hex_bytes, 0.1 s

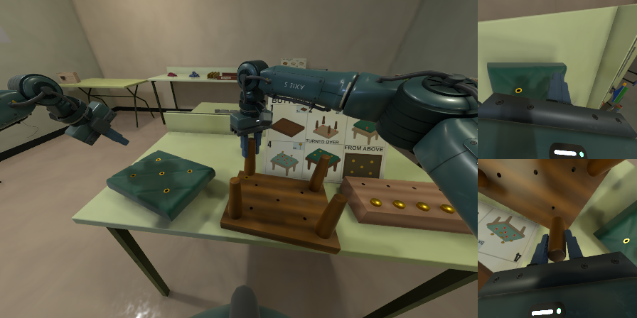R 36 261 416, 1 100 -1, -87 1 -50, 30. L -378 249 461, 25 84 48, 38 -54 75, 0. Base. Camera 1203, 0 57 82, 100 0 0

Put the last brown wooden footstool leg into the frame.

7EB80580C800800800FF3800800800800800800FFF800800800
